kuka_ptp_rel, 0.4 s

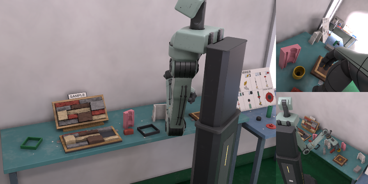R joints 53 12 120 -36 -105 51, 291 -460 922, 6 -10 -99, -50 -87 6, 62, tips 20 15 149, 30 96 150, 8 97 150, -14 48 80. Torso joints 619. Base. Camera -587 1273 1802, 54 -74 -39, -80 -59 2

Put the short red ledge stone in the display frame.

PTP_REL {A1 -0.23, A2 0.20, A3 -0.41, A4 0.08, A5 -0.44, A6 0.12}
GRIP(55.8)
SET_thumb({thumb_x 0.0, thumb_y 4.9, thumb_z 0.0})
SET_index({index_x 0.0, index_y -4.2, index_z 0.0})
SET_middle({middle_x 0.0, middle_y -5.1, middle_z 0.0})
